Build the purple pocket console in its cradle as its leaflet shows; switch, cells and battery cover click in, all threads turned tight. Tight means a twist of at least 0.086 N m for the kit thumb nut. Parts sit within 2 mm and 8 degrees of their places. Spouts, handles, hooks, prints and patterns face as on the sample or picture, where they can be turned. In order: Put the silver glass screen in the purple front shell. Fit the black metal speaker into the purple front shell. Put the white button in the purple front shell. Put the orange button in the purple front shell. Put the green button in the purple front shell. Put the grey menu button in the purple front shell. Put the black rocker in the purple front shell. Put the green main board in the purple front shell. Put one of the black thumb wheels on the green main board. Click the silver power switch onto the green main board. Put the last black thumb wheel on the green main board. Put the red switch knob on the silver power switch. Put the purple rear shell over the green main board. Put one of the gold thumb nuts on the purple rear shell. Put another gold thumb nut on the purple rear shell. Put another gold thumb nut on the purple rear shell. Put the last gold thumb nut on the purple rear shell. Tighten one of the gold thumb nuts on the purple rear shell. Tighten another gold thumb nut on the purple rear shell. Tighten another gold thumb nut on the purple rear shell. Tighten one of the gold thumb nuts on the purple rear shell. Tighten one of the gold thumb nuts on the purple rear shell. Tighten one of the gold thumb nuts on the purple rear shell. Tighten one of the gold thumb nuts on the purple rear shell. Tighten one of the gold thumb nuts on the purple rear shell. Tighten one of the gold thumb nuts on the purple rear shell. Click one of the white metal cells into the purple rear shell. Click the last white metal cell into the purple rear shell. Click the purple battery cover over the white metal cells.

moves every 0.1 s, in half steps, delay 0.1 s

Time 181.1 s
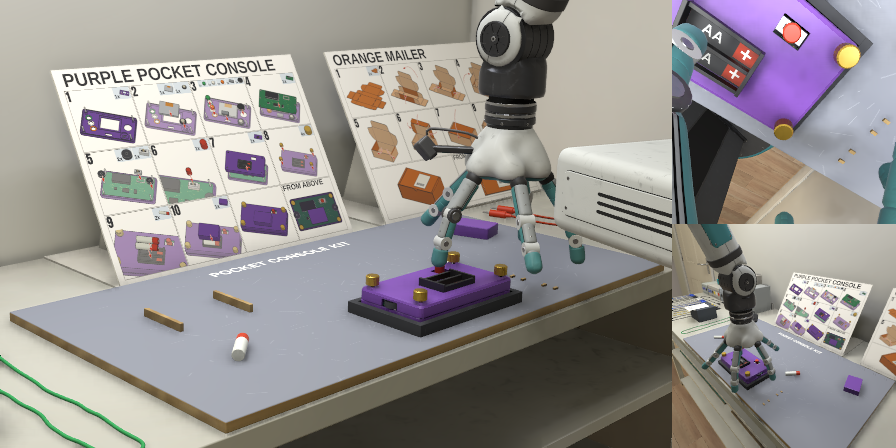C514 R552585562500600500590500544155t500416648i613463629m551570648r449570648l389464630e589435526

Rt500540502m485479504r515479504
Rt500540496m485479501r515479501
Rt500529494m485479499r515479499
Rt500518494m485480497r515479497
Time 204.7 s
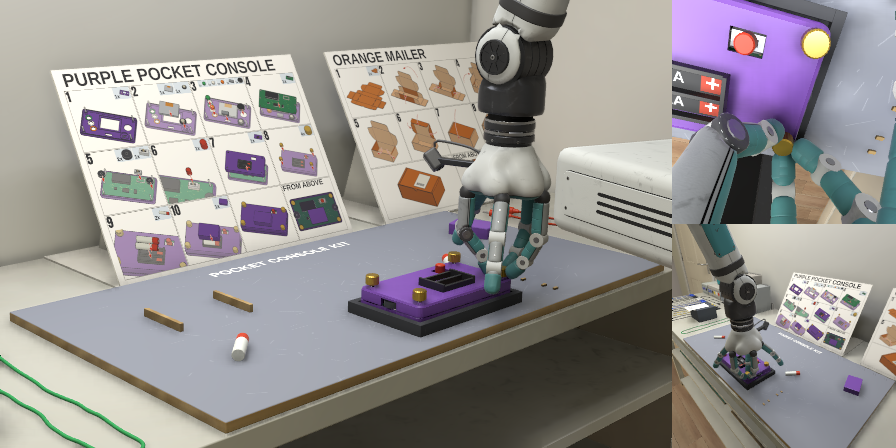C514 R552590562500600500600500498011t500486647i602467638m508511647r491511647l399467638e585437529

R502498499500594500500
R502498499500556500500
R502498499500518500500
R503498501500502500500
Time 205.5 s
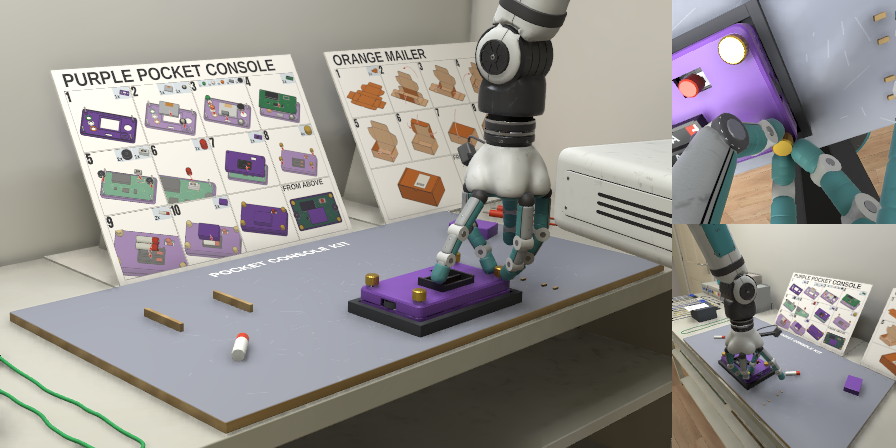C514 R552590562500600500585500447012t500486647i602467638m508511647r491511648l399467638e585437529

R502498499500488500500m501500500
R502498499500476500500t500499499m501501499r499501499
R503498501501444502500t500499499
R503498501501414502500t500496500m502503500r498503500
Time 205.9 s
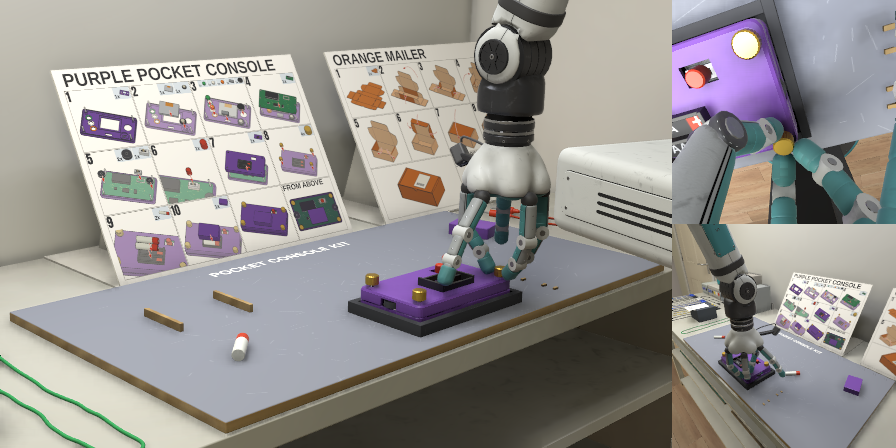C514 R552590562500600500592500460015t500485647i602467638m509512647r491513648l399467638e585437529

R504498500500400500500t500495500i504499497m502504500r498504500l496499497
R503498498500398500500t500497500i507498495m502503500r498503499l492498494
R502500499500398500500i508497494r499501499l491497493
R502500499500396500500i507498495l493498494
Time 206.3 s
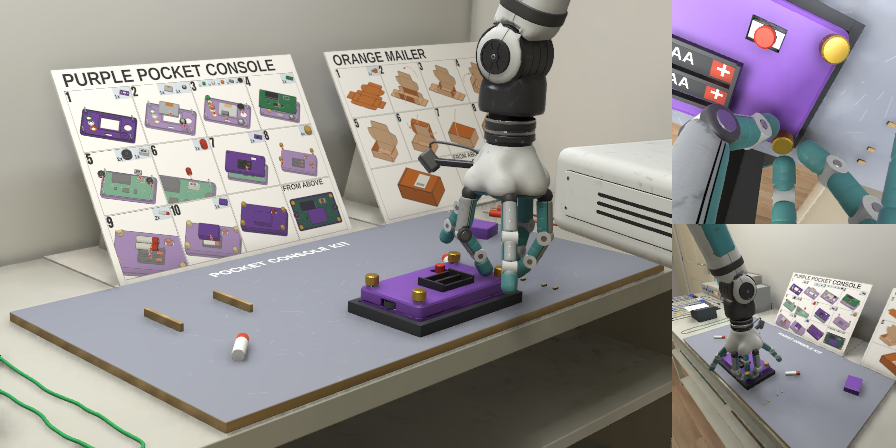C514 R552590562500600500595500533022t500481647i606466635m511515646r489516647l394466635e585437529

R502498499500396500500i505498496l495498496
R503498501500398500500
R504498500500398500500
R502498499500398500500
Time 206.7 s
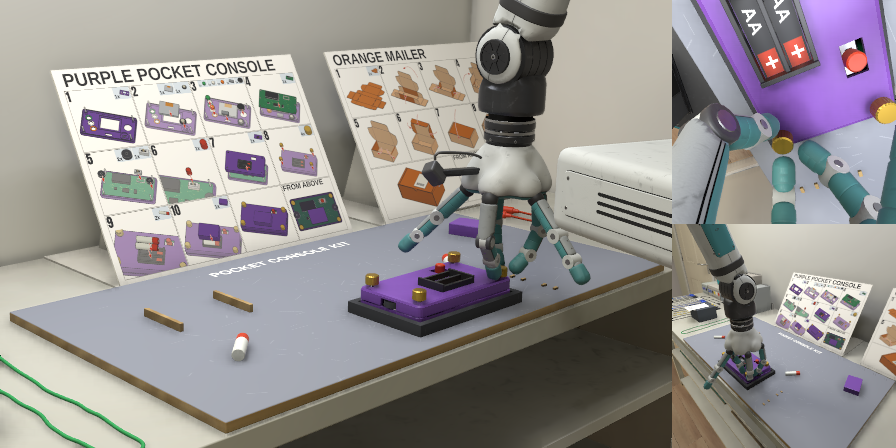C514 R552590562500600500545500589023t500481647i612463630m511515646r488516646l387463629e585437529

R502498499500398500500
R502498499500398500500
R504498500500398500500
R503498501500396500500
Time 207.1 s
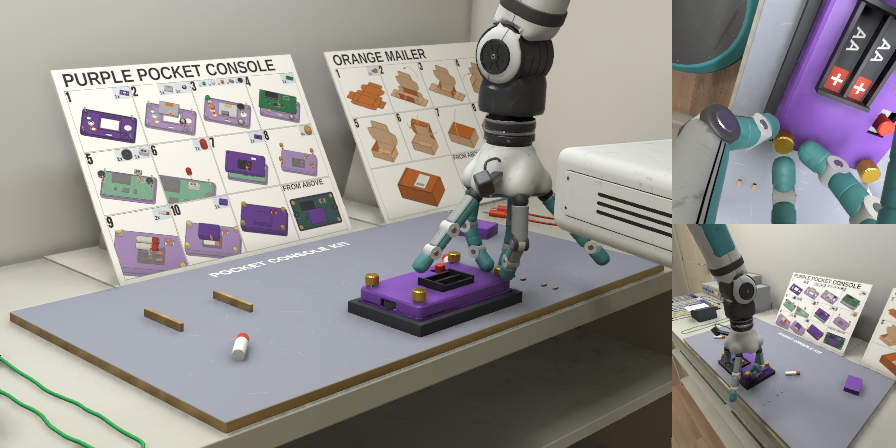C514 R552590562500600500470500595023t500481647i612463629m511515646r488516646l387463629e585437529

R502500499500396500500
R502500499500398500500
R502498499500398500500
R503498501500398500500
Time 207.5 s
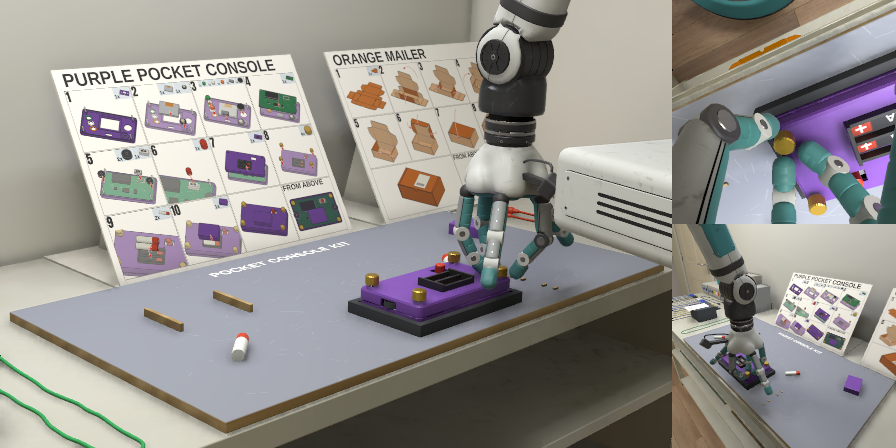C514 R552590562500600500417500555023t500481647i612463630m511515646r488516646l387463629e585437529

R503498501500398500500
R502498499500398500500
R502498499500396500500
R502498499500396500500
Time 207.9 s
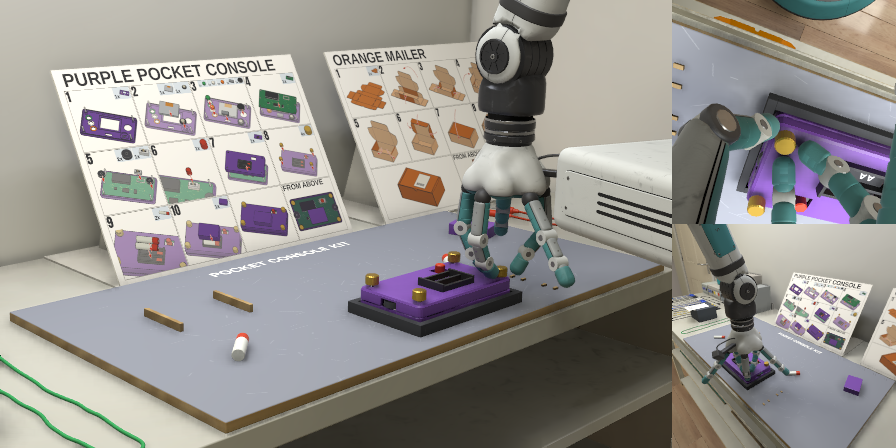C514 R552590562500600500404500473023t500481647i612463629m511515646r488516646l387463629e585437529

R504498500500398500500
R504498500501398502500
R502500499501398502500
R502500499500398500500
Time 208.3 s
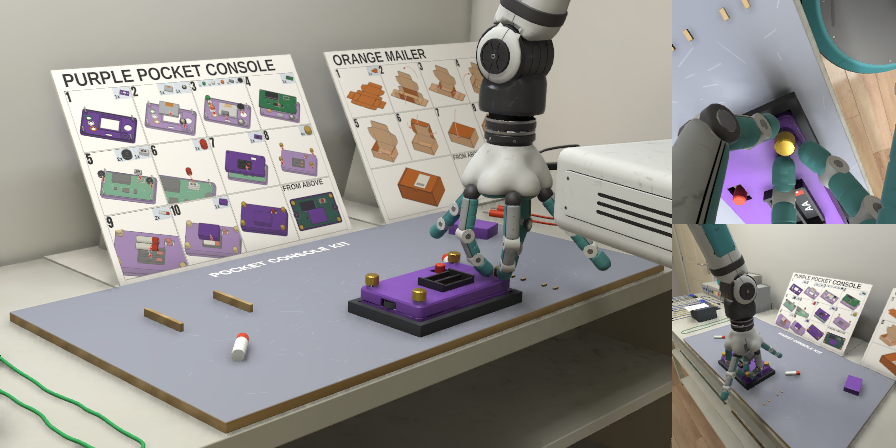C514 R552590562500600500450500413023t500481647i612463629m511515646r488516646l387463629e585437529

R502498499500398500500
R502498499500398500500
R504498500500396500500
R503498501500410500500
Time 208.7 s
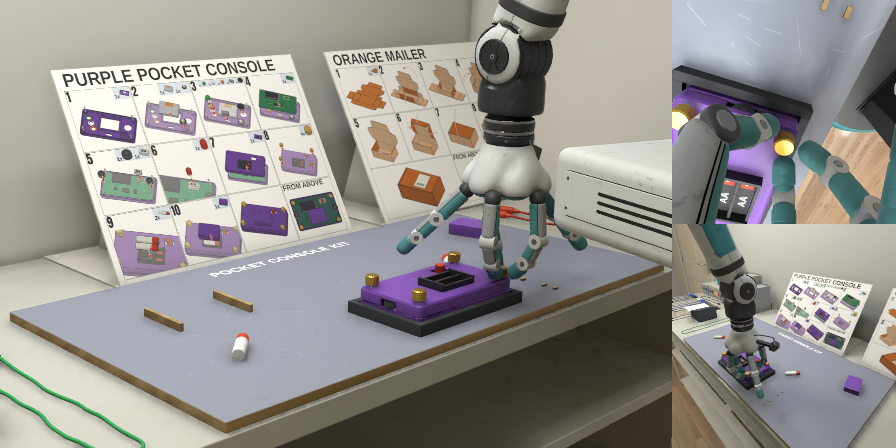C514 R552590562500600500515500401023t500481647i612463630m511515646r488516646l387463629e585437529

R502498499501450502500
R502498499501484502500
hold
hold
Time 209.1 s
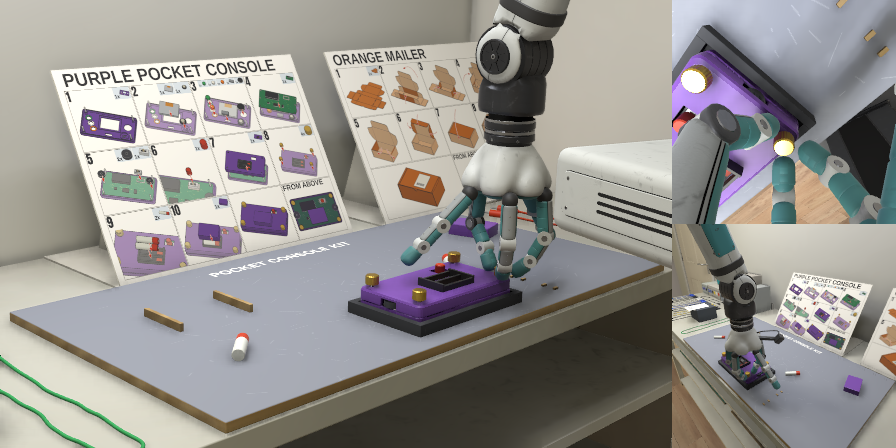C514 R552590562500600500555500416023t500481647i612463630m511515646r488516646l387463629e585437529

R502500499500502500500t500503500m499498500r501498500
R502500499500506500500t500506500m497496500r503496500
R502498499500510500500
R504498500500522500500t500506500m497496500r503496500
R504498500500554500500t500506500m497496500r503496500
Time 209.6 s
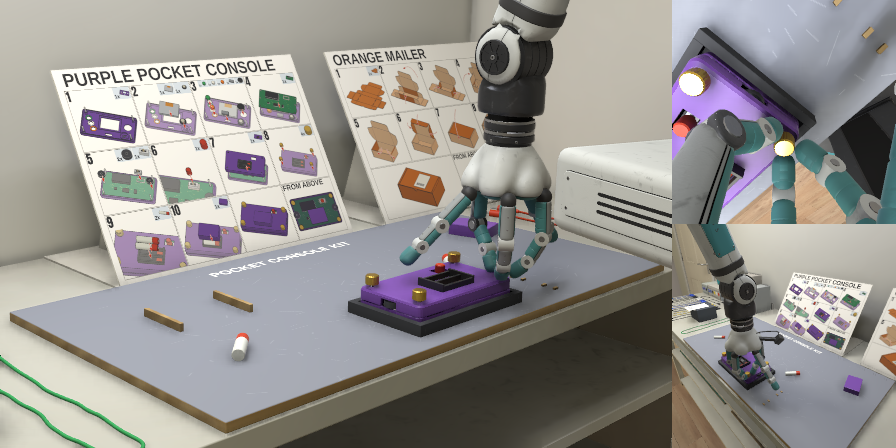C514 R552590562500600500551500414015t500485647i612463630m509513647r490513647l387463629e585437529

R502498499500584500500t500501500m497496500r501500500
R502498499500598500500t500503498m498498499r502497498
R502500499500602500500t500505496i498501502m497497497r502496497l502501502
R502500499500604500500i496501503m497498497l504501504
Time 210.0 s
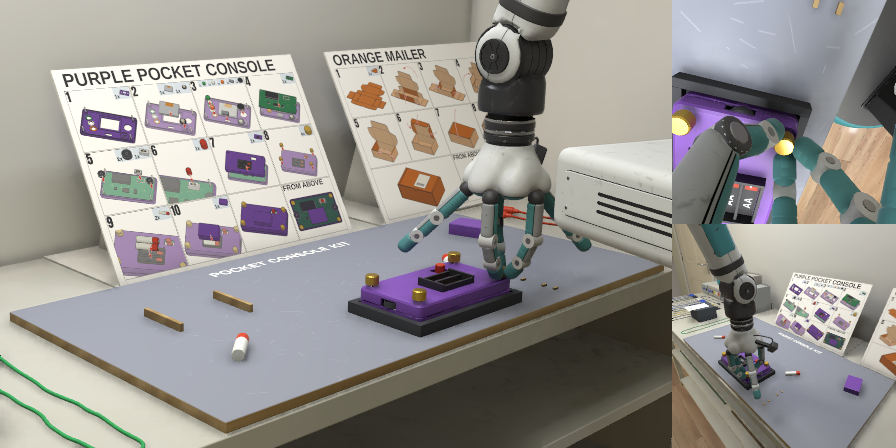C514 R552590562500600500499500400012t500487648i612463630m509511648r491513647l387463629e585437529

R502498499500604500500i496502504l505502504
R503498501500602500500i497501503m496498498r501497499
R503498501501602502500i495502504l502501502
R502498499501604502500t500504498i498501502
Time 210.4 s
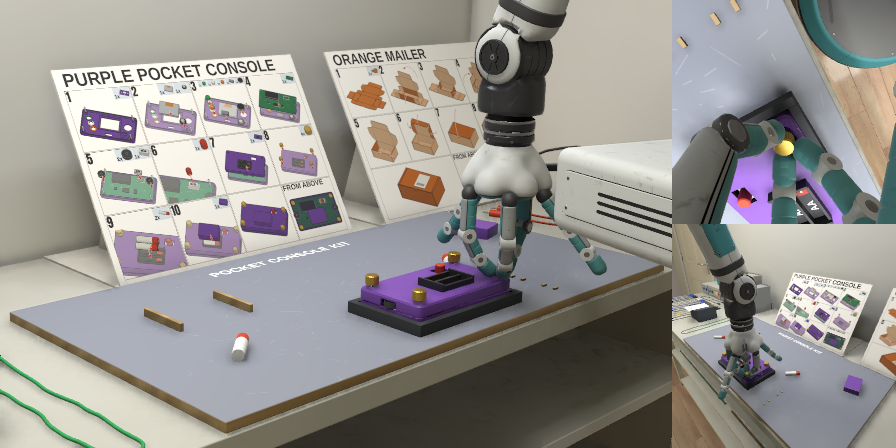C514 R552590562500600500429500429012t500487647i609465633m509511647r492512647l394466635e585437529

R502498499500604500500
R503498501500602500500i498500501r502497498
R503498501500602500500i499500500
R502498499500602500500
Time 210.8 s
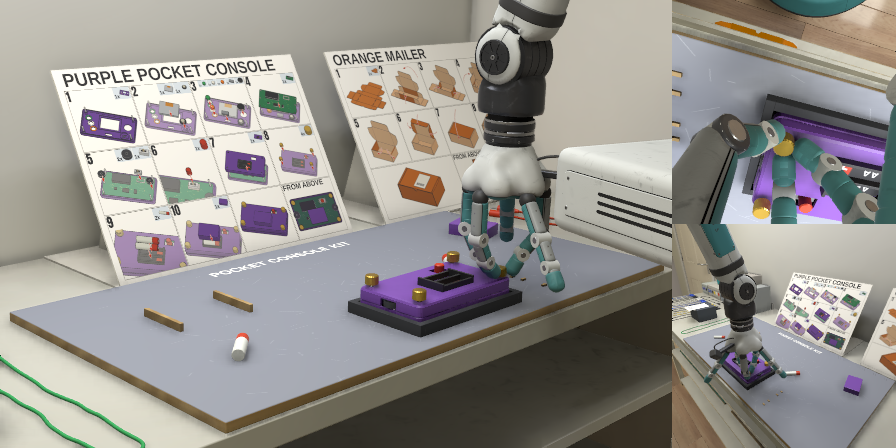C514 R552590562500600500400500499012t500487647i606466635m509511647r491512647l394465635e585437529

R502498499500602500500i498501502
R504498500500602500500
R504498500500604500500
R502500499501604502500i501499499
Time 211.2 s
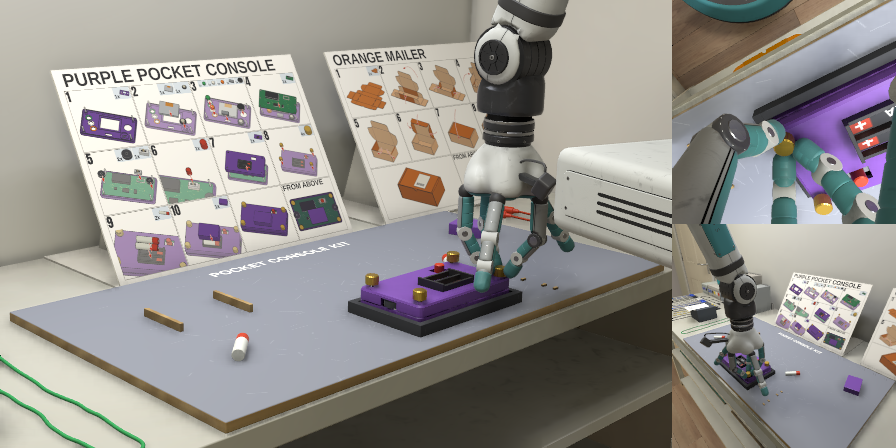C514 R552590562501600500427500568012t500487647i605466636m509511647r491512647l393465635e585437529

R502500499501602502500
R502498499500602500500
R502498499498602501500
R503498498500602500500
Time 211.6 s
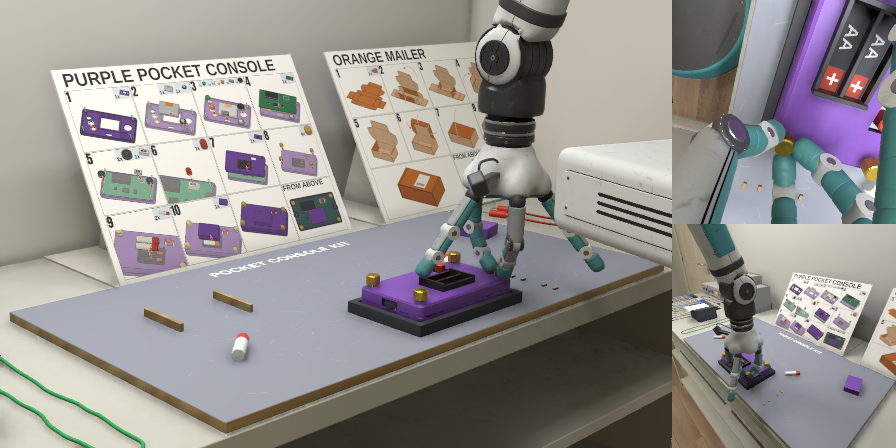C514 R552590562500600500496500600012t500487647i604466637m509511647r491512647l393465635e585437529

R504498500500604500500
R503498501500604500500
R503498501500602500500
R502500499501602502500
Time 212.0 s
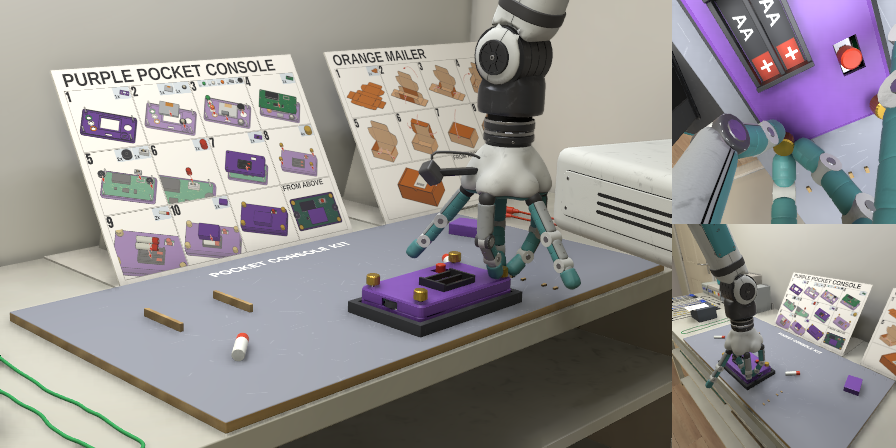C514 R552590562500600500567500574012t500487647i604466637m509511647r491512647l393465635e585437529

R503500498501602502500
R503498498500602500500
R502498499500604500500
R502500499500604500500
